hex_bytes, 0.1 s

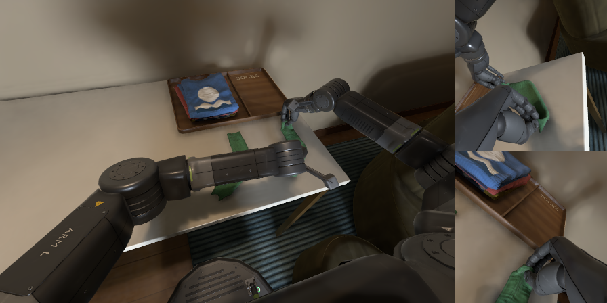R 254 516 533, 1 100 -2, -34 3 94, 0, tips 16 45 122, 21 57 126, 4 54 125, -13 50 122, -28 52 110. L 224 516 327, 5 100 7, -57 9 -82, 0, tips 16 -44 122, 22 -56 126, 5 -54 125, -12 -50 122, -28 -52 110. Base. Head -17 49. Camera 1325, 4 80 60, 100 -5 0

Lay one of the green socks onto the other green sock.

8038057F3800800800FFF8008008008008008008008008008008008008008008007FF8027F0800800800FFF800800800800800800800800800800800800800800800800800800800800
